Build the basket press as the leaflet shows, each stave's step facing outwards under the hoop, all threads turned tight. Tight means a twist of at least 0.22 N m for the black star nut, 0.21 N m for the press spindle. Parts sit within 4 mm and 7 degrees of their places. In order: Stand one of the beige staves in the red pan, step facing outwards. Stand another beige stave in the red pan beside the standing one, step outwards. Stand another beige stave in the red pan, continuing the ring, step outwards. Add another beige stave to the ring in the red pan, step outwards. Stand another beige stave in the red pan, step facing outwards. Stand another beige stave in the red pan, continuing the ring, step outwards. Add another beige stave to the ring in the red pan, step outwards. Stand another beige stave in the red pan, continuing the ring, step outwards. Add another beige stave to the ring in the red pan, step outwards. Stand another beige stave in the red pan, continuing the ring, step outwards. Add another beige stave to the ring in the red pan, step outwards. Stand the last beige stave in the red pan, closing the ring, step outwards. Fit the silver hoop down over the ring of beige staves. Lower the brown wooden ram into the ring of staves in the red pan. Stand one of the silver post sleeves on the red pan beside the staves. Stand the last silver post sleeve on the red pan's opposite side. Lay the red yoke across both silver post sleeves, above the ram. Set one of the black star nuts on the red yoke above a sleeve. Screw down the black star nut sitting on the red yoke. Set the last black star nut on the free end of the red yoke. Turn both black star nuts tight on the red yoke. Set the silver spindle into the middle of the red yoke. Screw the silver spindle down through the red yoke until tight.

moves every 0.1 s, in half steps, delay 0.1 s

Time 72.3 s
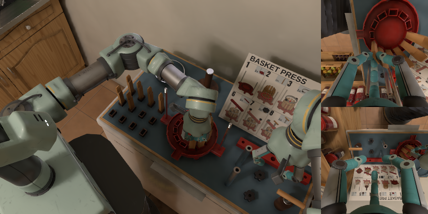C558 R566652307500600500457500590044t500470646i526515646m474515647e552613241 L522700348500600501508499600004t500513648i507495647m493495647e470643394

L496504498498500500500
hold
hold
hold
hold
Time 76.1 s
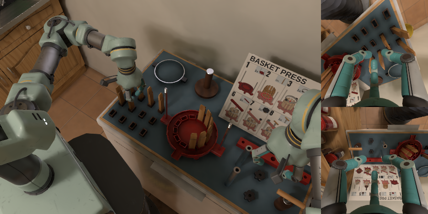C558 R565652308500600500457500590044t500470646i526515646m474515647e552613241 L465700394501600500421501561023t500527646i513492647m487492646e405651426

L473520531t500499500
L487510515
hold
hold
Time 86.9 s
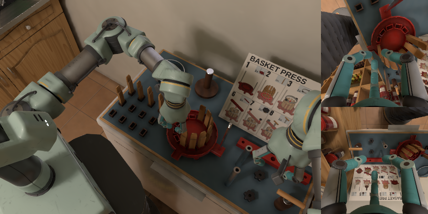C558 R566652307500600500457500590044t500470646i526515646m474515647e552613241 L500689357500600500531500595023t500527647i513492646m486492647e453636408

L352510612500402500500
L358522621500400500500
L365530627500398500500
L369536631500398500500
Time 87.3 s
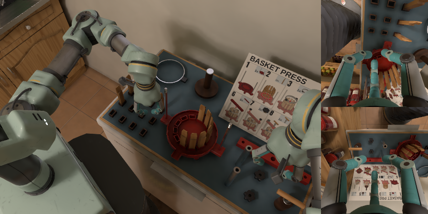C558 R566652308500600500457500590044t500470646i526515646m474515647e552613241 L478691375501600500479500598023t500527647i513492646m486492647e427642422

L373540633500398502500
L375542633500400502500
L385542626500410502500
L396542612500424500500
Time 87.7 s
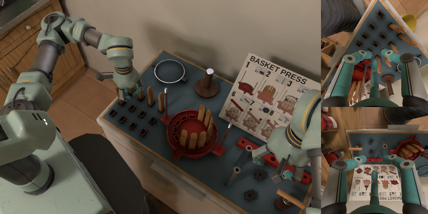C558 R565652308500600500457500590044t500470646i526515646m474515647e552613241 L462697393500600500437501578023t500527647i513492646m486492647e404647426

L419536587502448500500
L444528560
L467518533
L485508515
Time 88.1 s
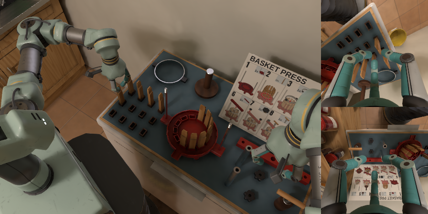C558 R565652308500600500457500590044t500470646i526515646m474515647e552613241 L449703407500600500418501557023t500527647i513492646m486492647e383651424

hold
hold
L498498498500500500500
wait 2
L502504498500498500500
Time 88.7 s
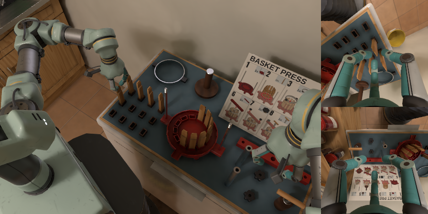C558 R565652308500600500457500590044t500470646i526515646m474515647e552613241 L448704408500600500417500556023t500527647i513492646m486492647e380651424

L504514498500496500500
L504530498
L504542498
L502542496
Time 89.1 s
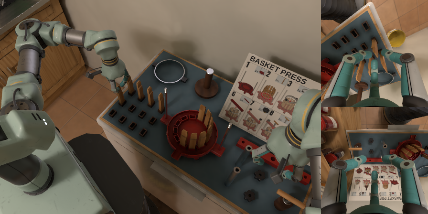C558 R565652308500600500457500590044t500470646i526515646m474515647e552613241 L449706408500600500417500555023t500527647i513492646m486492647e380652424

L500534498
L498520498
hold
hold
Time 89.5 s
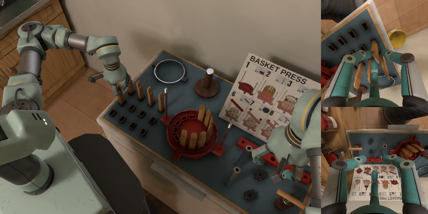C558 R565652308500600500457500590044t500470646i526515646m474515647e552613241 L449712408500600500416500555023t500527647i513492646m486492647e380655424

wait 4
L500498496
L502498494
hold
hold
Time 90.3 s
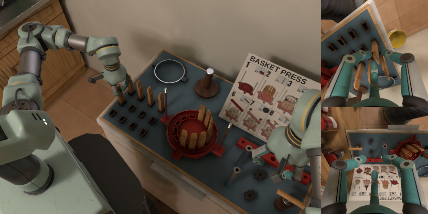C558 R565652308500600500457500590044t500470646i526515646m474515647e552613241 L449712407500600500416500555023t500527647i513492646m486492647e381655424

hold
hold
Lt500494501i496502500m504502500
Lt500491499
Lt500490498i496502500m504502500
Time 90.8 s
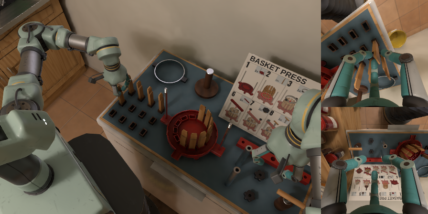C558 R565652308500600500457500590044t500470646i526515646m474515647e552613241 L449712407500600500416500555016t500522647i511494646m489493647e381655424

Lt500489497i496502500m504503500
Lt500490498
Lt500491498i497502500m503502499
Lt500491498i496504499m504503498
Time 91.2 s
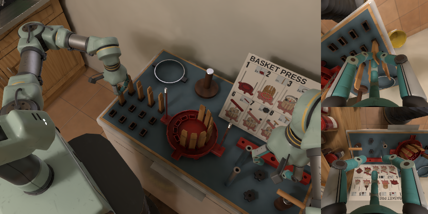C558 R565652308500600500457500590044t500470646i526515646m474515647e552613241 L449712407500600500416500555007t500513646i508494647m491494648e381655424

Lt500491498i497506499m506506497
Lt500490497i497508499m506508497
Li497510497m505510496
Li496511496m505511495
Li498510496m504511495
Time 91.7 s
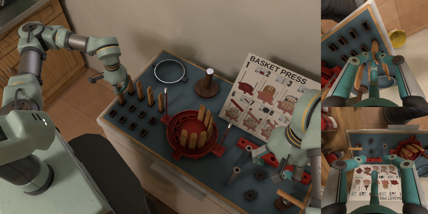C558 R565652308500600500457500590044t500470646i526515646m474515647e552613241 L449712407500600500416500555005t500512647i508494649m493494648e381655424

hold
hold
L498484498
L500468496500502500500
